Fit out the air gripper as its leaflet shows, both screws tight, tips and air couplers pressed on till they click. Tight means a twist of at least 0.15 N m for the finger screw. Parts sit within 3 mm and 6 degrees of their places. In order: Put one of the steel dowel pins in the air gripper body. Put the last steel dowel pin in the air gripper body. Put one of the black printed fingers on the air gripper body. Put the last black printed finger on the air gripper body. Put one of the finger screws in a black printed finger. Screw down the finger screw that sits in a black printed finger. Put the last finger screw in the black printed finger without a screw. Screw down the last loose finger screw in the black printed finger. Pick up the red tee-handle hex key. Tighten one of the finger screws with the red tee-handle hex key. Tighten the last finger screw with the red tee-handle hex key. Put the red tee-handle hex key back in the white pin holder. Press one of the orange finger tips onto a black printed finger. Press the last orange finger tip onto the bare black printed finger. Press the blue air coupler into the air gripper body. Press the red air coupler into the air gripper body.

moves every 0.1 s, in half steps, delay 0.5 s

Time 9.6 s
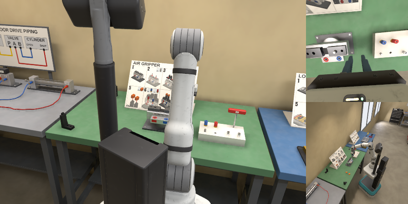C526 R542635512500600500597500475026e527537431

R540552476
R520546488
R507536497
R500522500
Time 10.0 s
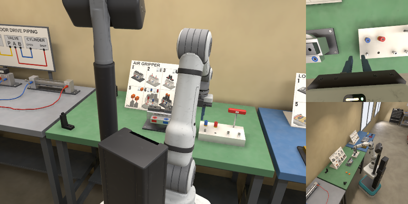C526 R559645503499600500597501476026e532537429

hold
hold
hold
hold
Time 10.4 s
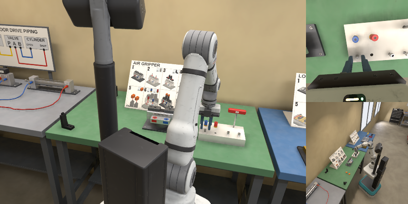C526 R566655499500600500597500476026e537539432

R500500500500500500474
hold
hold
hold
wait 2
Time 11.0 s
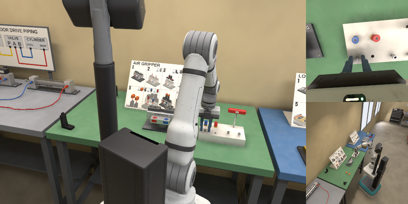C526 R566657499500600500597500476026e537539433

hold
hold
R500482500
R498462500
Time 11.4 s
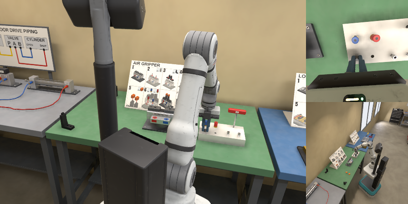C526 R566657499500600500597500476009e537539433

R485440507
R468430514
R446430526
R427436534
R414446541
R410452543
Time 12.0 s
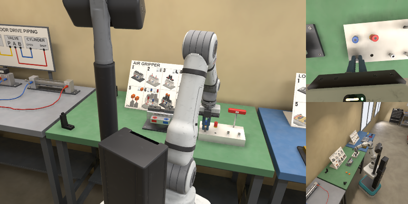C526 R566653499500600500597500476009e536538431

R408458544
R406464544
R403470547
R403476547
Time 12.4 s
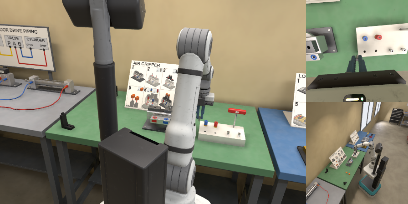C526 R556640503500600500597500476009e531536427

R403484547
R403490547
R405504544502502500500
R414518541
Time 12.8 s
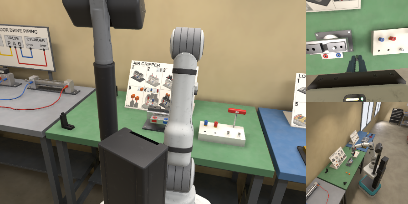C526 R538631512500600499597499476009e525536428

R438528528
R466532516500500502500
R487522507
R496512503
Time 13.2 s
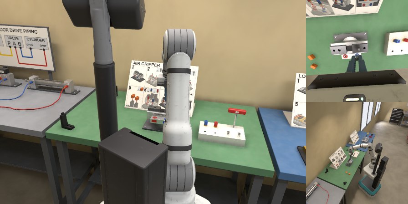C526 R518627521500600499597499476009e520538434

hold
hold
hold
hold
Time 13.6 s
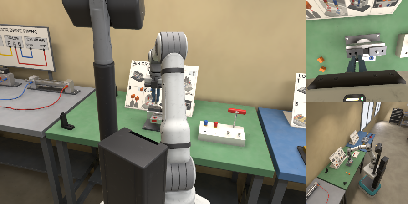C526 R505632527501600500597499475009e515541441

hold
R500504498
R502510498
R502512500
R500512500
R500512500
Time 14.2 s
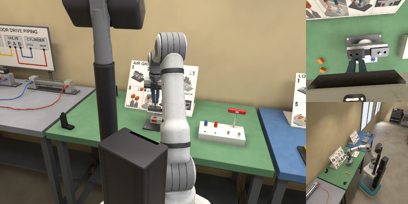C526 R504633528500600500597500475009e515542442

R500512498
R500508500
hold
hold
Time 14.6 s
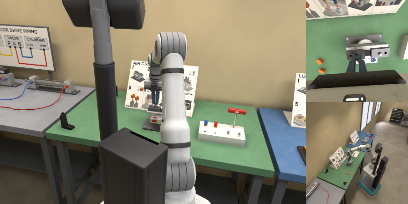C526 R504635528500600500597500475009e515542442

hold
R500506500
R500514500
R500514500
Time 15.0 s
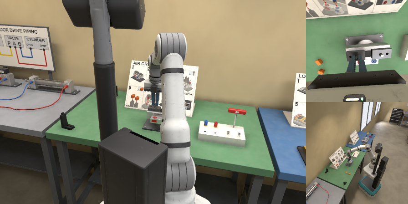C526 R504637528500600500597500475009e515542443

R500508500
hold
hold
R500500500500500500515
R500500500500500500513
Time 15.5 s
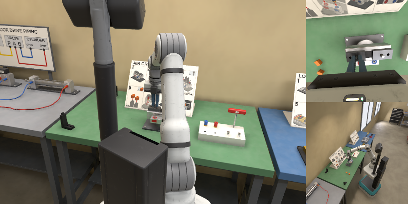C526 R504639528500600500597500475009e515543444

hold
hold
hold
hold
hold
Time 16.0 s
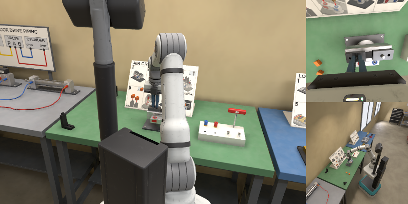C526 R504639528500600500597500475009e515543444

hold
R493476497500498500530
R481456497500494500500
R453452497500486500500
R426466496500480500500
R399478494500474500500
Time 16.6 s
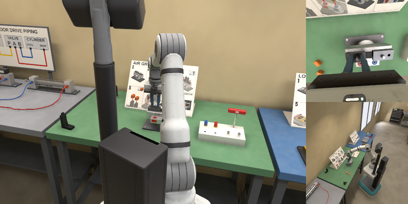C526 R504640528500600500597500475022e515543444

R388486490500468500500
R382492491500464500500
R380496492498462500500
R380498492498458502500
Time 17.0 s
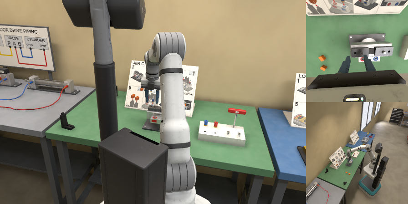C526 R498632527500600500598500482045e514542442

R381500494500456502500
R383504493500456502500
R380506492500456500500
R382506491500454500500
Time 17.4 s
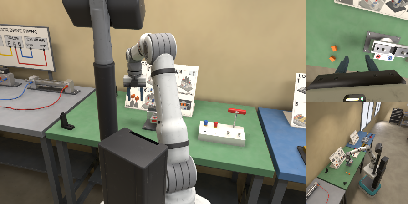C526 R476629526501600500600499504052e506543442

R382508491500454500500
R382510491500456502500
R382512491500456502500
R382514491500458502500
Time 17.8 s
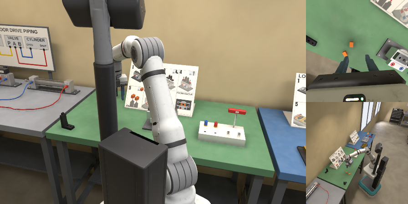C526 R451630524500600500594500535052e496547445

R383516493500458500500
R383520493500460500500
R385522493500464500500
R391526492500468502500
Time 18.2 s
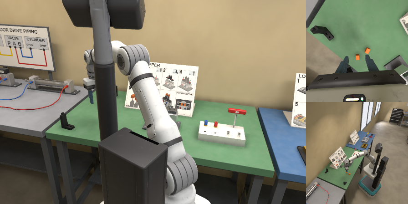C526 R427631522501600500578499562052e483554449

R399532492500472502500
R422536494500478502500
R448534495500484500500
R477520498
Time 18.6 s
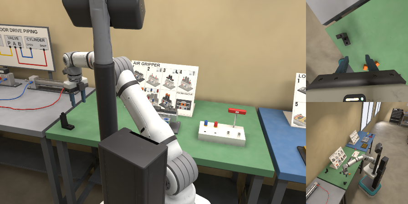C526 R403635521501600500557499582052e469566453

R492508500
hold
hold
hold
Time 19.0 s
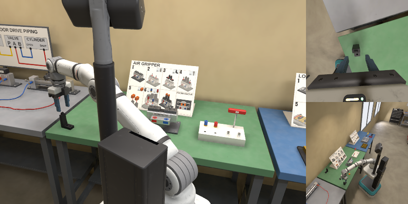C526 R385641519500600500541500591052e455585457

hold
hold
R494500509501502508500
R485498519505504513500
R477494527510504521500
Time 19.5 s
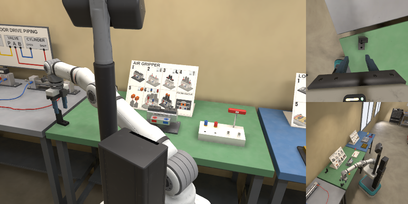C526 R383643519500600500539500592052e452590458

R471494530513506526500
R471492532513506528500
R476494533513508528500
R475500529513506524500
R480502522510504521500
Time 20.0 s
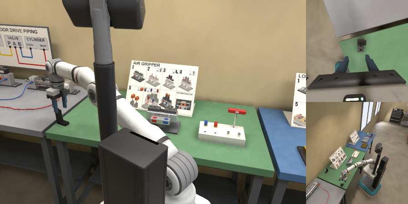C526 R381643521494600502541500591052e453589458

R486502513506502511500
R495502507
R498502500
hold
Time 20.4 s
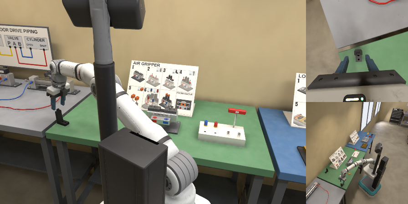C526 R375642528476596512545500589052e457583458

hold
hold
hold
R502520500
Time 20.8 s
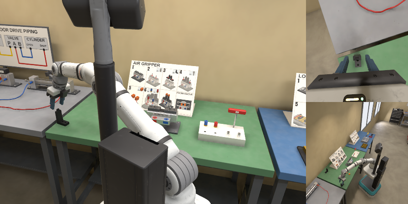C526 R373642530470594516546500589052e458581457

R502542498
R502560498
R500560500
R500552500
R500538500
R500520500
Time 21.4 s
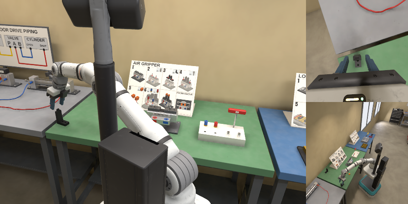C526 R373644530470594516546500589052e458581457

hold
hold
hold
R500500500500500500460
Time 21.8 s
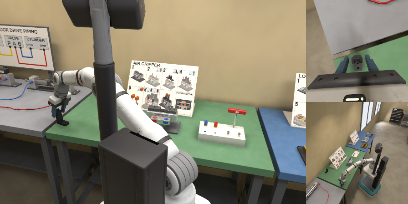C526 R373656530470594516546500589052e457583458

R500500500500500500460
R500500500500500500460
hold
R500498500500500500460
R500498500500500500466
hold
